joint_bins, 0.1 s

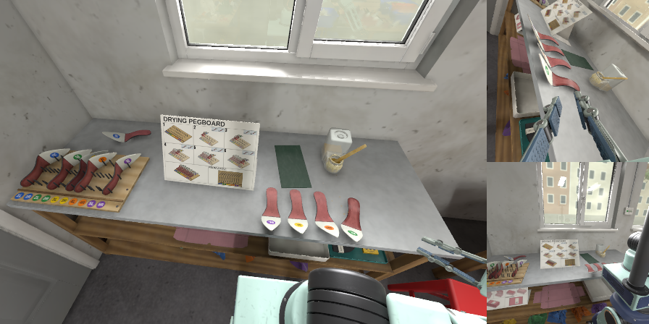R joints 99 76 25 68 24 86 -16, 264 -414 116, 65 65 -38, 62 -17 77, 28. Torso joints 409. Base. Head 6 49. Camera -3 143 763, 66 7 -75, 10 -99 0

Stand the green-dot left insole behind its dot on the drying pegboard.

128 128 128 128 128 128 128 51 128 128 140 128 128 128
